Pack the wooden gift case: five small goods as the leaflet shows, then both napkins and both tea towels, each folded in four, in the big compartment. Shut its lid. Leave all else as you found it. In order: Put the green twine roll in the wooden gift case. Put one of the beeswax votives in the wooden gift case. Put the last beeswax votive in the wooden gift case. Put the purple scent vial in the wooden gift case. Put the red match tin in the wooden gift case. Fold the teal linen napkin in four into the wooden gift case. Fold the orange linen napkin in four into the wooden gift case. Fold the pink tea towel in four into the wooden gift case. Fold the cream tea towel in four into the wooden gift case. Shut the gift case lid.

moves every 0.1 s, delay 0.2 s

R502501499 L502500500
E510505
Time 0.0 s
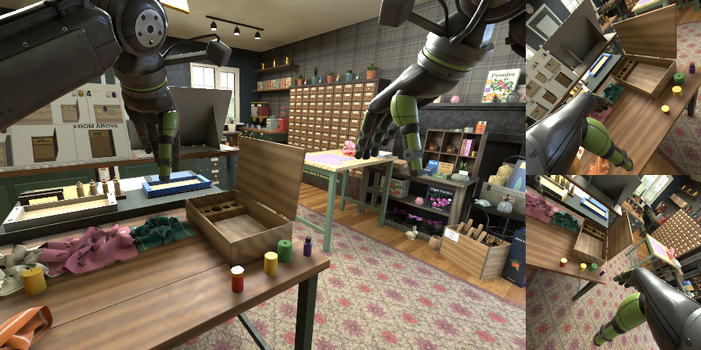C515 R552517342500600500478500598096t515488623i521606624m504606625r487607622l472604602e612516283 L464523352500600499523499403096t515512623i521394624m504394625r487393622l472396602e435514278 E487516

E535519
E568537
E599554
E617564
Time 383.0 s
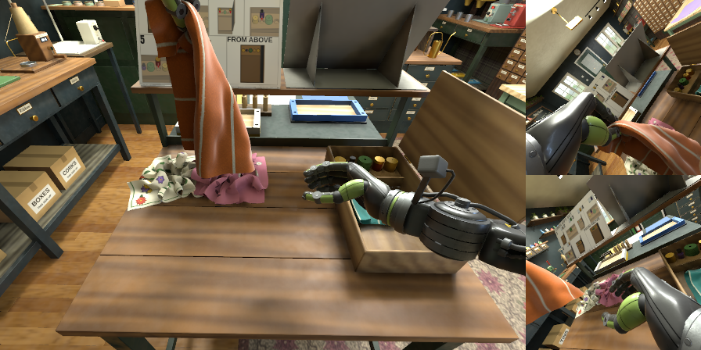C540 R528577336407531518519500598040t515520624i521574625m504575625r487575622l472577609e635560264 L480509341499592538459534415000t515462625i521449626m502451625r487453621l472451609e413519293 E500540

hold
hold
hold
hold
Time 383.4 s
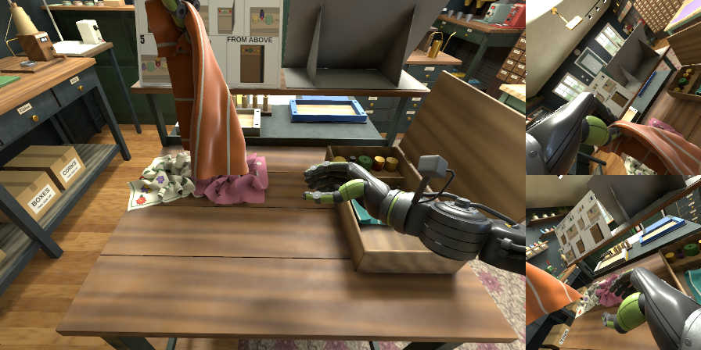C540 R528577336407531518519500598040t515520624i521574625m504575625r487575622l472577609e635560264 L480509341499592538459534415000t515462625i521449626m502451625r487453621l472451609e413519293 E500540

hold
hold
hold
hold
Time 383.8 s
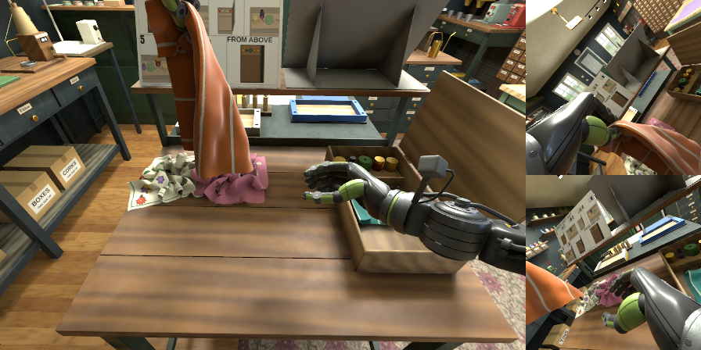C540 R528577336407531518519500598040t515520624i521574625m504575625r487575622l472577609e635560264 L480509341499592538459534415000t515462625i521449626m502451625r487453621l472451609e413519293 E500540

hold
hold
hold
hold
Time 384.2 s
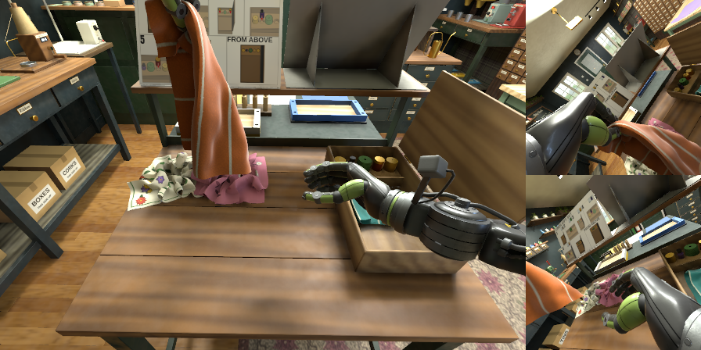C540 R528577336407531518519500598040t515520624i521574625m504575625r487575622l472577609e635560264 L480509341499592538459534415000t515462625i521449626m502451625r487453621l472451609e413519293 E500540

hold
hold
hold
hold
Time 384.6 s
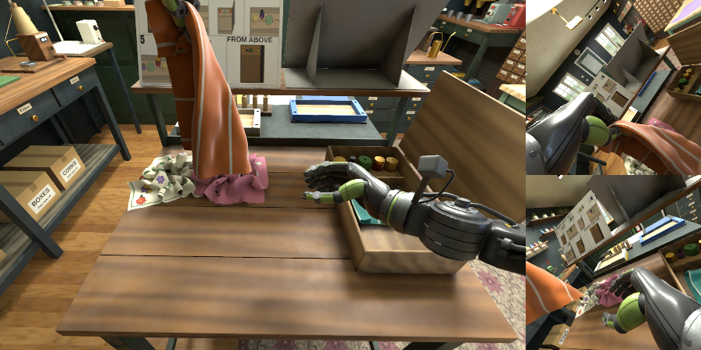C540 R528577336407531518519500598040t515520624i521574625m504575625r487575622l472577609e635560264 L480509341499592538459534415000t515462625i521449626m502451625r487453621l472451609e413519293 E500540

hold
hold
hold
hold
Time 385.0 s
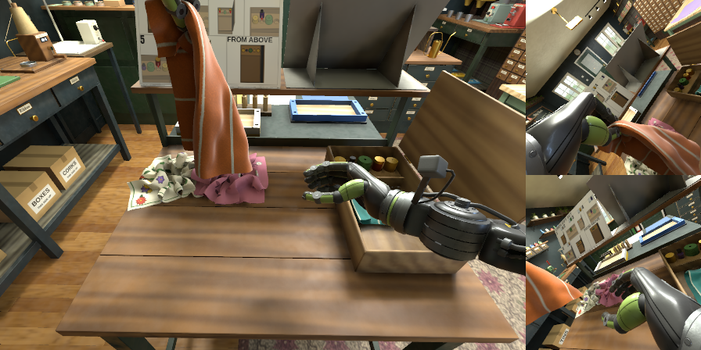C540 R528577336407531518519500598040t515520624i521574625m504575625r487575622l472577609e635560264 L480509341499592538459534415000t515462625i521449626m502451625r487453621l472451609e413519293 E500540

hold
hold
hold
hold
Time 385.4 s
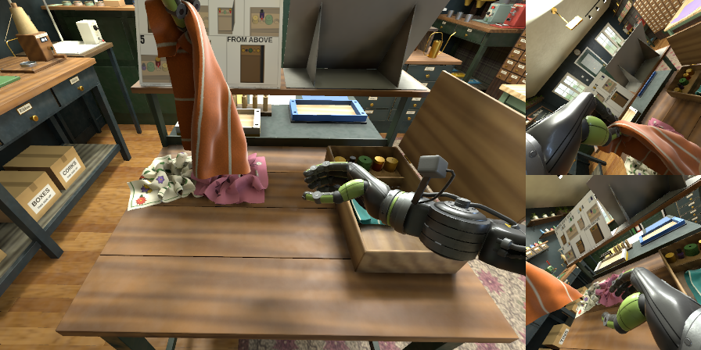C540 R528577336407531518519500598040t515520624i521574625m504575625r487575622l472577609e635560264 L480509341499592538459534415000t515462625i521449626m502451625r487453621l472451609e413519293 E500540

hold
hold
R501500499 L501501498500504501500
R501500498501499501500 L500501496501508503500
R499499498501498501500 L499502495501512504500
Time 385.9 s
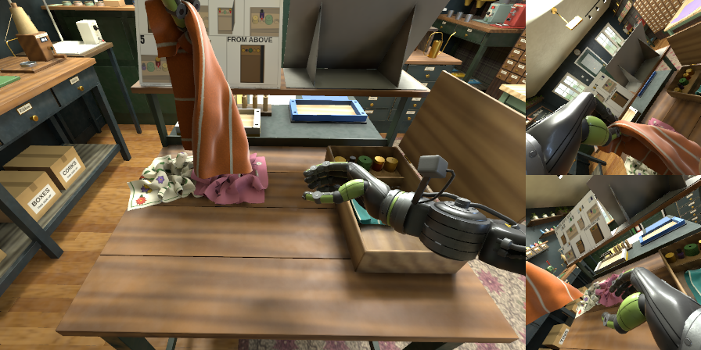C540 R528577336407531518519500598040t515520624i521574625m504575625r487575622l472577609e635560264 L480509341499592538459534415000t515462625i521449626m502451625r487453621l472451609e413519293 E500540

R499498498500498502500 L499503493502516504500e482512493
R499497498500498502500e495495511 L498504493502517505500
R499497497500497501500 L498503493502517505500
R499497497501497501500 L499503493501517505500
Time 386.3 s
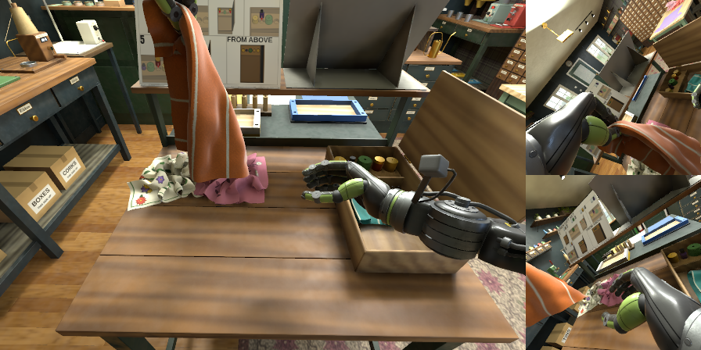C540 R527576335406529516516500599040t515520624i521574625m504575625r487575622l472577609e635560264 L479510340501592540444533424000t515462625i521448626m502451625r487453621l472451609e410521292 E500540

R500498498500498501500 L499504493501517505500
R500498498500498502500 L498503493502518505500
R499498498500498502500 L498503493502518506500
R499498498500497501500 L498503493501517506500
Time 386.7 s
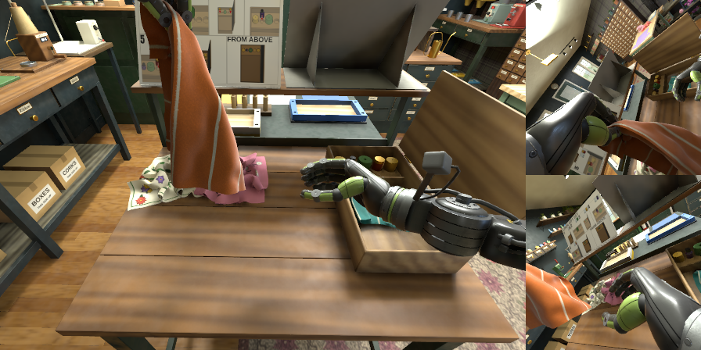C540 R526574334405528512513500599040t515520624i521574625m504575625r487575622l472577609e635558264 L478511337504591541424530442000t515461625i521448626m503452625r487453621l472451609e407525292 E500540

R499497498501497501500 L499504493501517505500
R499497498501498501500 L499504493502517505500
R498498497500498502500 L498504493502517505500
R498498497500497502500 L498503493501517505500m502509496
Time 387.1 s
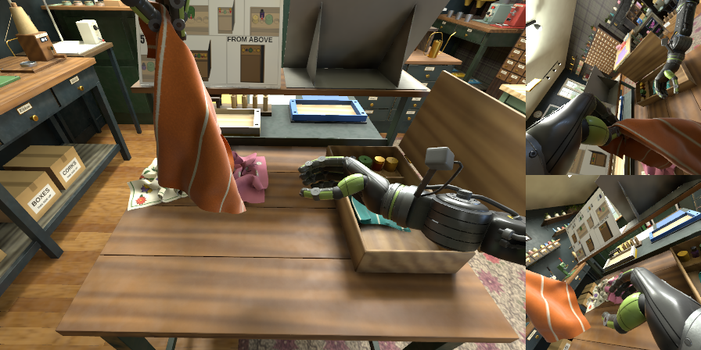C540 R525573334404526509509500600040t515520624i521574625m504575625r487575622l472577609e635558264 L477512334508591542410524465000t515461625i521448626m503452625r487453621l472451609e406529293 E500540

R498498497500497501500 L499503493501517506500
R498498498500498501500 L499503493502517506500
R498498498500498501500 L499503492502517505500
R498498498501497502500 L499504493501517505500e498503500
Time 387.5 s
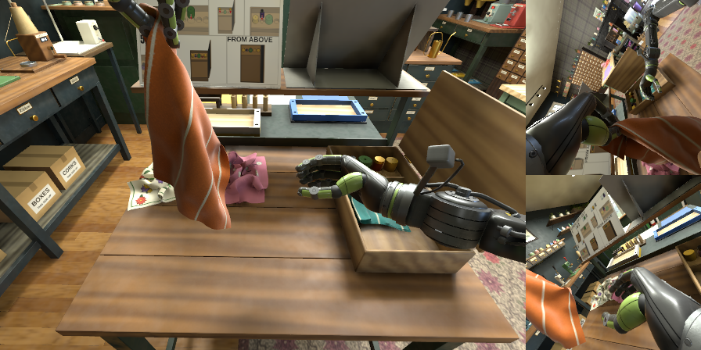C540 R523571333403524505505500600040t515520624i521574625m504575625r487575622l472577609e635557265 L475514332512590541402517490000t516461625i521448626m502453625r487453621l472451609e407531294 E500540

R497498498 L499505493501518506500
R497498498500498501500 L500504494502517504500
R496498497500498501500 L500504494503517503500
R496497497500498502500 L500504494504518502500
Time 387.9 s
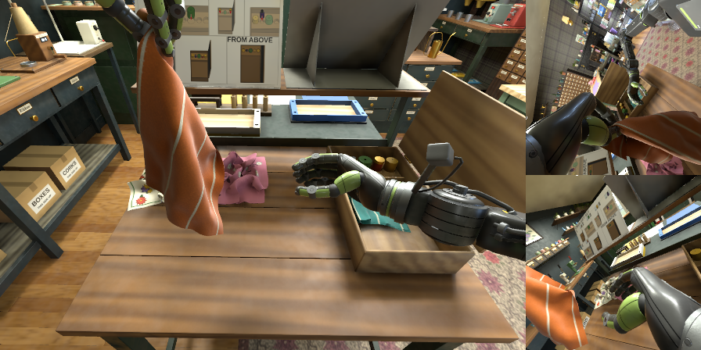C540 R522570332403523502502499600040t515520624i521574625m504575625r487575622l472577609e634558266 L474515329515590540402510516000t516461625i521448626m502453625r487453621l472451609e409532296 E500540

R496498497500498502500 L500504494504518502500
R495498498500498501500 L501505494504517502500
R495498498500498501500 L501504494504517502500
R495497497500498502500 L501504494503517502500e500503501
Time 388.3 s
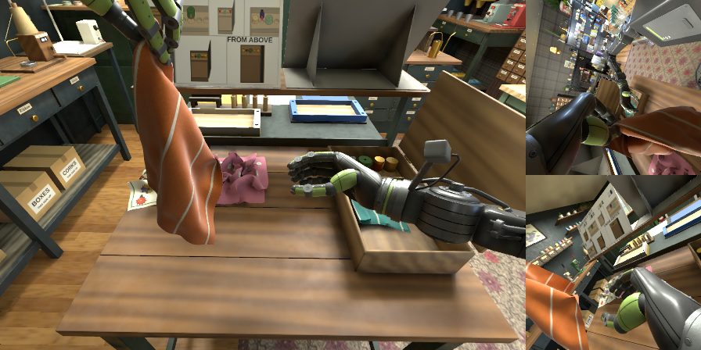C540 R520569331402521499499499600040t515520624i521574625m504575625r487575622l472577609e634558267 L474517327523589540409505542000t516461625i521448626m502453625r487453621l472451609e411534298 E500540

R495497497500498502500 L501504494503518502500e497500498
R494498497500498501500 L501505494504518502500e495498496
R494499498500498501500 L500505494504517502500e495497496
R494499498500498501500 L500504494504517502500e496496496
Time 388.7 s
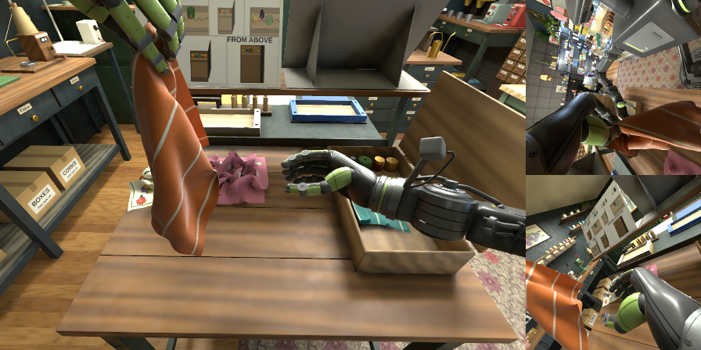C540 R517567331402519496496500600040t515520624i521574625m504575625r487575622l472577609e633558269 L474518325531587537423500564000t516461625i521448626m502453625r487453621l472451609e413534299 E500540

R494498498500498502500 L501504494504518502500e498497498
R494498497500498502500 L502504495504518502500e500498499
R495498498500498501500 L501504495504517502500e498496498
R495498498500498501500 L501504494504517503500e498495497
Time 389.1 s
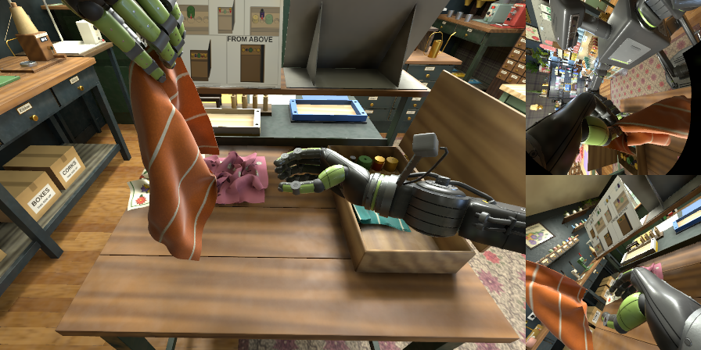C540 R513566330402517493493500600040t515520624i521574625m504575625r487575622l472577609e631558272 L474520323539586533443494582000t516461625i521448626m502453625r487453621l472451609e413532299 E500540

R494497497500498501500 L501504494504517503500e495490493
R494498497500498501500 L501505495504517502500e491484488
R494498498500498502500 L501504495504517502500e489479484
R495498498 L501503496503514502500e491480485
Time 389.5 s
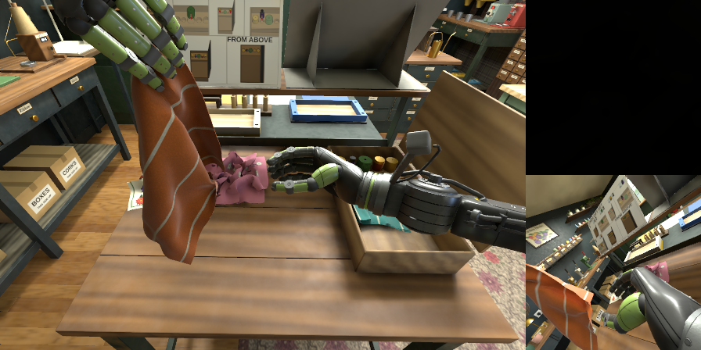C540 R510564329402515490490500599040t515520624i521574625m504575625r487575622l472577609e630558274 L474521321544586527466488593000t516461625i521448626m502453625r487453621l472451609e415529299 E500540

R497499498500499501500 L501502497502510501500e492485487
L501501498501505500500
R501501499
hold
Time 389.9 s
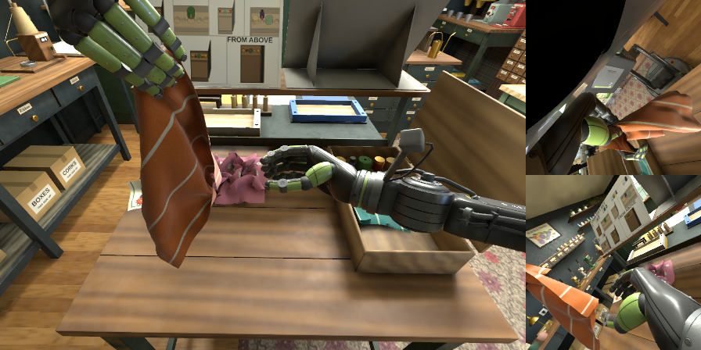C540 R508563328402514488488500599040t515520624i521574625m504575625r487575622l472577609e628559277 L474523319547586521486483598000t516461625i521448626m502453625r487453621l472451609e413520294 E500540

hold
hold
hold
hold
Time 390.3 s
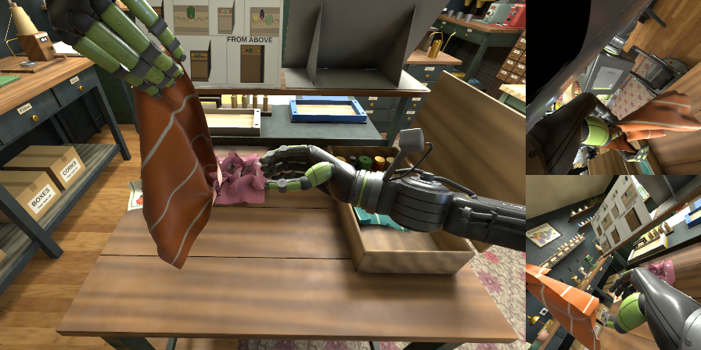C540 R508563328402514488487500599040t515520624i521574625m504575625r487575622l472577609e628559277 L474523319548585521488483598000t516461625i521448626m502453625r487453621l472451609e413519293 E500540

hold
hold
hold
hold
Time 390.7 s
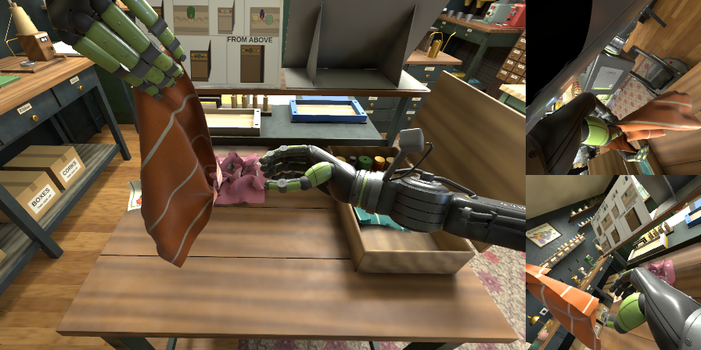C540 R508563328402514488487500599040t515520624i521574625m504575625r487575622l472577609e628559277 L474523319548585521487483598000t516461625i521448626m502453625r487453621l472451609e413520293 E500540

hold
hold
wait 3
R498507496499500502500t500502500r500497500l500497500
R494513492497500504500t501511498i500495499m500497499
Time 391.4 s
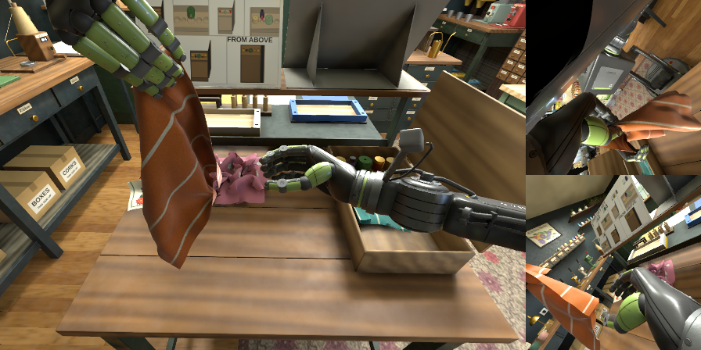C540 R508563328402514488487500599040t515520624i521574625m504575625r487575622l472577609e628559277 L474523319548585521487483598000t516461625i521448626m502453625r487453621l472451609e413520293 E500540

R489521488495500506500t500505500i500498500m500499500
R486526485494500508500t501512498i499494500m500496500e481551507
R484529484493501509500t500499500i500500501m500500501e478560502
R484529484493501509500t499494501m500499500e476557498
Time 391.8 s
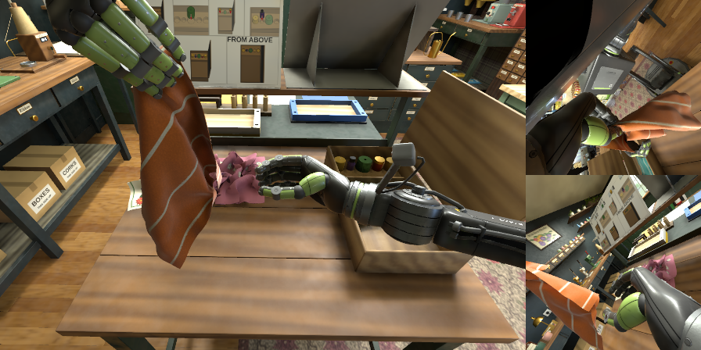C540 R505568326401508487487503599030t516527623i521571625m504573625r487572622l472574609e627568277 L474523319548585521487483598000t516461625i521448626m502453625r487453621l472451609e413520293 E500540

R484529484493501509500e474552494
R484530484492500509500e472552489
R484530484492500508500e470551483
R484530484493501508500e468547480
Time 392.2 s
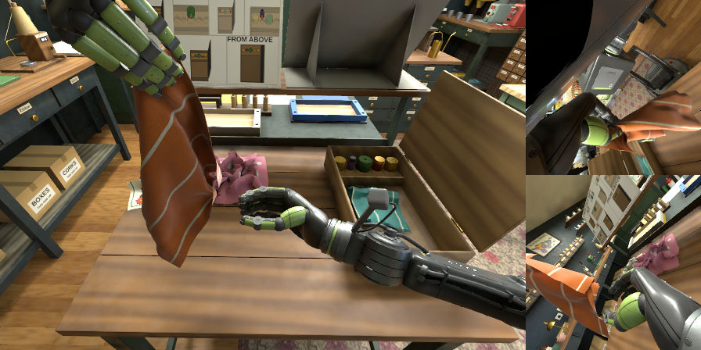C540 R497579319401494488487512599033t515524624i521571626m504572625r487572622l472574609e619591273 L474523319548585521487483598000t516461625i521448626m502453625r487453621l472451609e413519293 E500540

R483528483493501509500e467542479
R481526484493500509500e465539479
R476518486494500507500e462532487
R471510489496500504500
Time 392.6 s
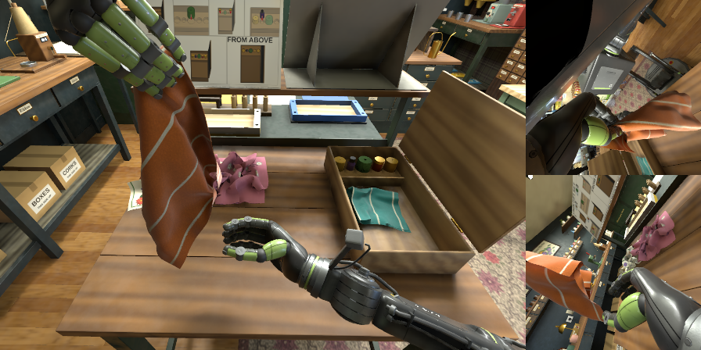C540 R490591313402481490486521597034t515522624i521571626m504572625r487572622l472574609e609611262 L474523319548585521487483598000t516461625i521448626m502453625r487453621l472451609e413520293 E500540

R468501492
R469495495
R476494497
R483496497
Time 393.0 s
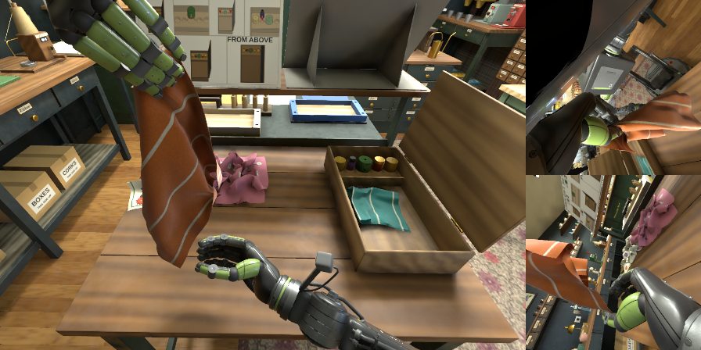C540 R477595309404473492484526595034t515522624i521571626m504572625r487572622l472574609e595622258 L474523319548585521487483598000t516461625i521448626m502453625r487453621l472451609e413519293 E500540

R492498498
hold
R501500499
hold
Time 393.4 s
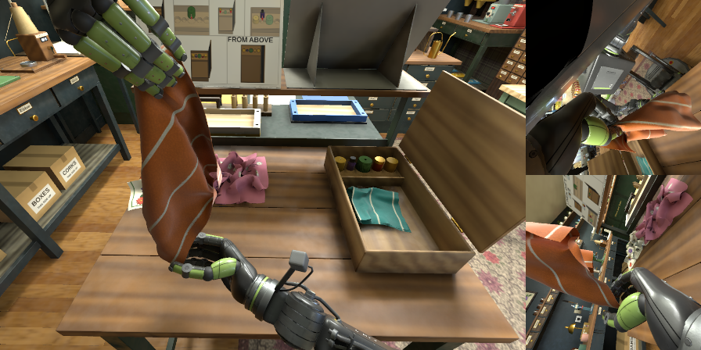C540 R469592308404474492485526595034t515522624i521571626m504572625r487572622l472574609e587624260 L474523319548585521487483598000t516461625i521448626m502453625r487453621l472451609e414519294 E500540

hold
R502500499t500505500i500494500m500496500r500494500l500494500
R503499499
Rt500505500i500494500m500496500r500494499l501495500
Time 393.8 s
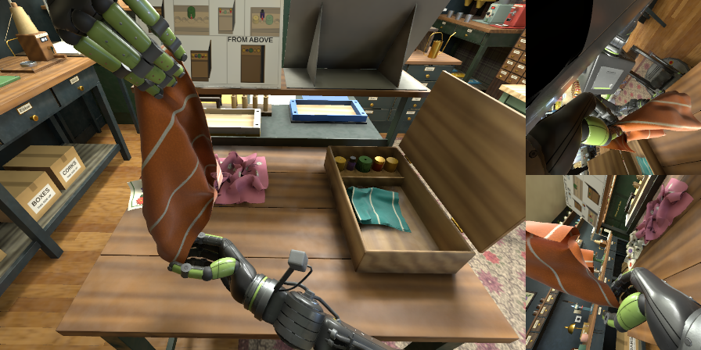C540 R469592308404474492485526595034t515522624i521571626m504571625r487571622l472574609e587624260 L474523319548585521487483598000t516461625i521448626m502453625r487453621l472451609e414519293 E500540

Rt500504500i500494500m500496500r500494499l501495500
Rt500504500i500494500m500496500r500494500l500495500
Rt500504500i500494500m500496500l500495500
R502501499t500504500i500494500m500496500r500495500l500496500
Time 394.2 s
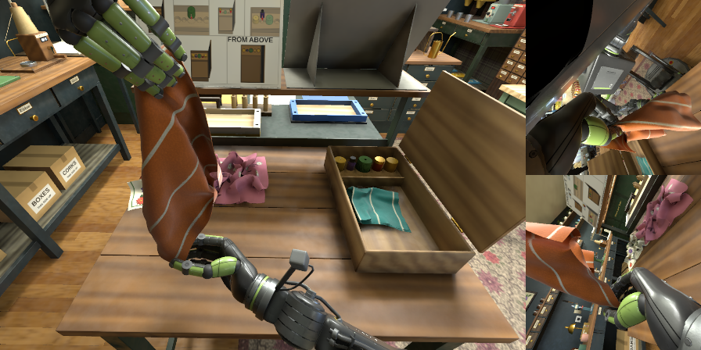C540 R470592308404474492485526595021t515529624i521562626m504566625r487563621l473566609e587624260 L474523319548585521487483598000t516461625i521448626m502453625r487453621l472451609e414519293 E500540

Rt500505500i500494500m500496500r500495500l500495500
Rt500505500i500493499m500495500r500495500l500496500
Rt500505500m500495500r500495500l500495500
Rt500505500m500495500r500495500l500495500
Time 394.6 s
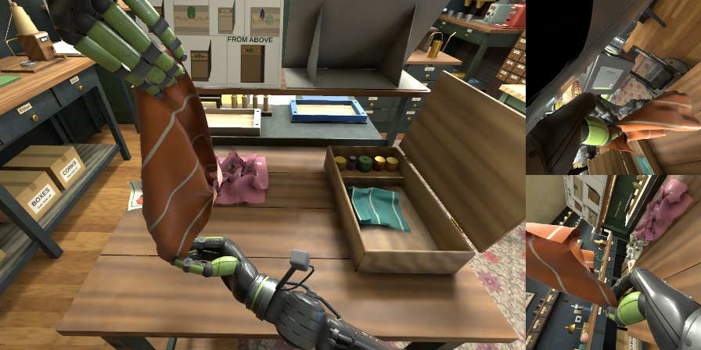C540 R470592308404474492485526595009t515534624i521555626m504561625r487557622l472560609e588624260 L474523319548585521487483598000t516461625i521448626m502453625r487453621l472451609e414519293 E500540

Rt500505500i500496500m500495500r500494500l500495500
Rt500505500m500495500r500494500l500495500
Rt500507500i500495499m500495500l500495500
Rt500509499m500495500
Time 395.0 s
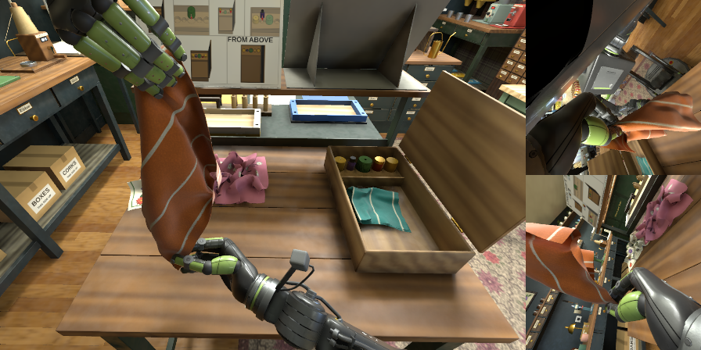C540 R470592308404474492485526595000t515538625i522551626m504554625r487550622l472554609e588624260 L474523319548585521487483598000t516461625i521448626m502453625r487453621l472451609e414519293 E500540

Rt500507499m500494500
Rt501511496i498493497m500497498
Rt503523491i498487495m500494496
Rt504536485i497481491m501490494
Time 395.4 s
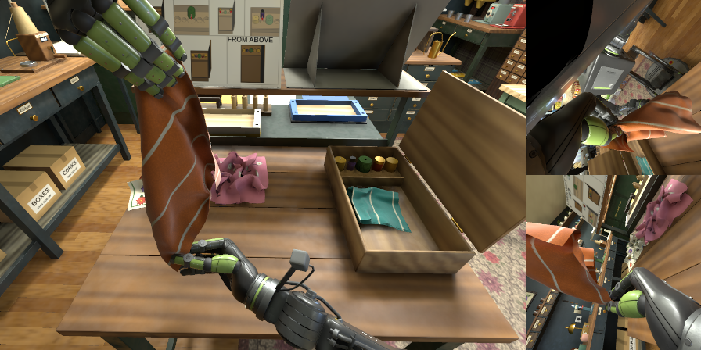C540 R470592308404474492485526595000t514539626i522551626m504551627r487547622l472549609e588624260 L474523319548585521487483598000t516461625i521448626m502453625r487453621l472451609e414519293 E500540

Rt505537484i497480491m501489495
hold
hold
hold
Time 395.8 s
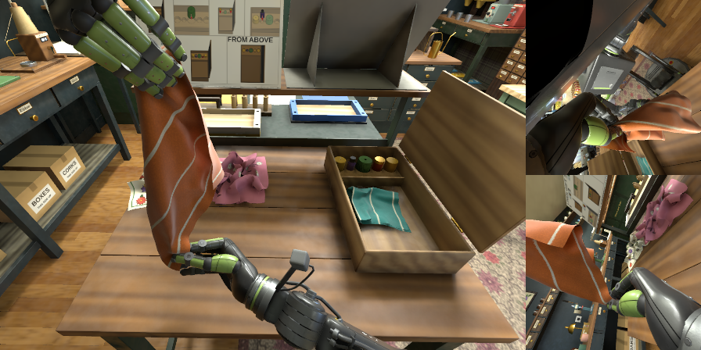C540 R470592308404474492485526595000t512543625i522551626m503552626r487547622l472549609e588624260 L474523319548585521487483598000t516461625i521448626m502453625r487453621l472451609e414519293 E500540

hold
hold
hold
hold
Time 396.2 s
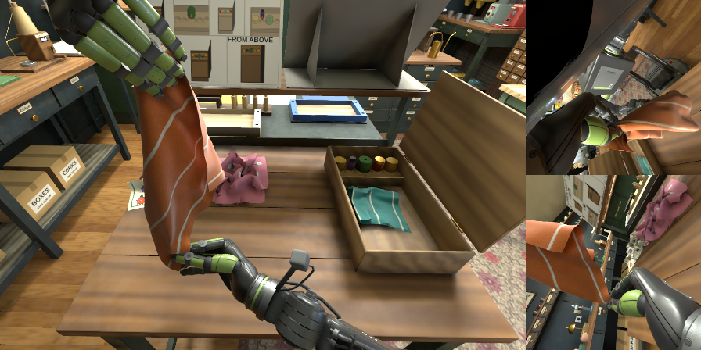C540 R470592308404474492485526595000t512543625i521551626m503551626r487547622l472549609e588624260 L474523319548585521487483598000t516461625i521448626m502453625r487453621l472451609e414519293 E500540

hold
hold
hold
hold
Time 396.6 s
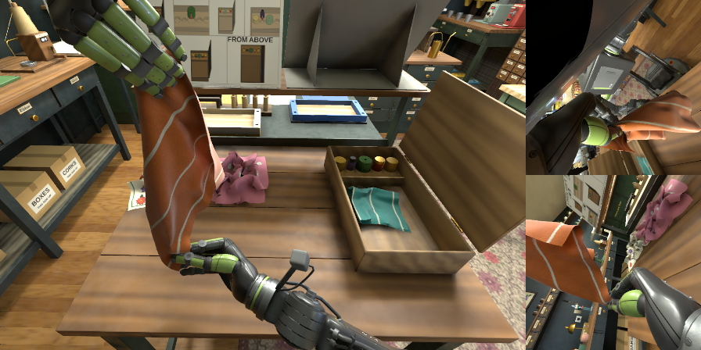C540 R470592308404474492485526595000t512543625i521551626m503551626r487547622l472549609e588624260 L474523319548585521487483598000t516461625i521448626m502453625r487453621l472451609e414519293 E500540

hold
hold
hold
hold
hold
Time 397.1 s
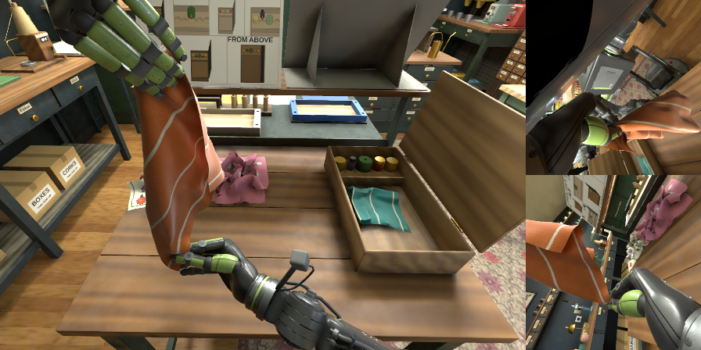C540 R470592308404474492485526595000t512543625i521551626m503551626r487547622l472549609e588624260 L474523319548585521487483598000t516461625i521448626m502453625r487453621l472451609e414519293 E500540

hold
hold
hold
hold
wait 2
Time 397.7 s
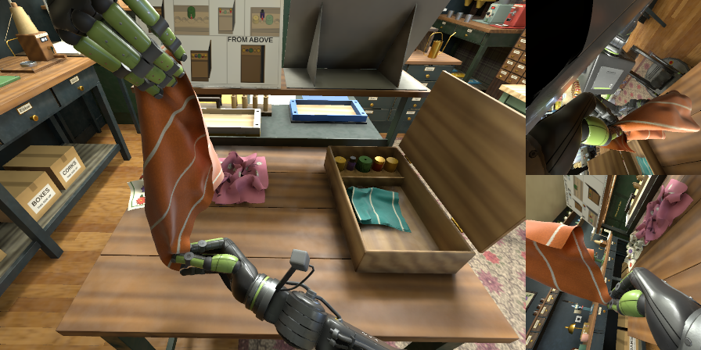C540 R470592308404474492485526595000t512543625i521551626m503551626r487547622l472549609e588624260 L474523319548585521487483598000t516461625i521448626m502453625r487453621l472451609e414519293 E500540

hold
hold
R507496502502500497500 L501501499500499501500
R514491505504499493500 L500501500499497501500
R522486508506497489500 L499500501497495500500
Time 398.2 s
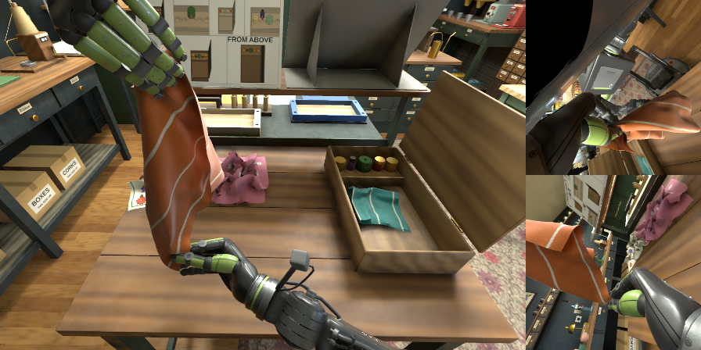C540 R470592308404474492485526595000t512543625i521551626m503551626r487547622l472549609e588624260 L474523319548585521487483598000t516461625i521448626m502453625r487453621l472451609e414519293 E500540

R527482510507496486500e533451550 L499500502496493500500
R530480511508496484500 L499501503496492501500
R530479511509496484500 L498500502497492501500
R529479510509496484500 L498500501497492501500
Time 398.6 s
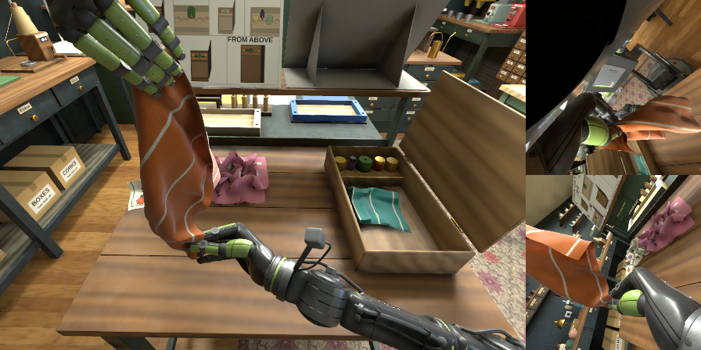C540 R477587311401489487485521597000t512543625i521551626m502552627r487547622l472549609e600611273 L473523320546586521481487597000t516461625i521448626m502453625r487453621l472451609e413520293 E500540

R528479510508496484500 L498500501496492500500
R528479510508496483500 L498501502496493500500e491501494
R528479510509496483500 L498501503497493501500
R529478510509496484500 L498500502497492501500
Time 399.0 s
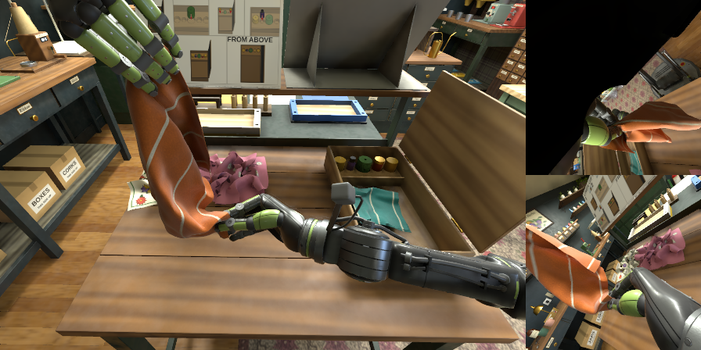C540 R489579315403515481483512598000t512544625i521551626m502552627r487547622l472549609e616583284 L472523321542588521469492595000t516461625i521448626m502453625r487453621l472451609e411520292 E500540

R529478511508496484500 L498500502496492500500
R527478511508496484500e503439496 L498500502496492500500
R524477510509496484500 L498501502496492501500
R519476509510495484500 L498501502497492501500
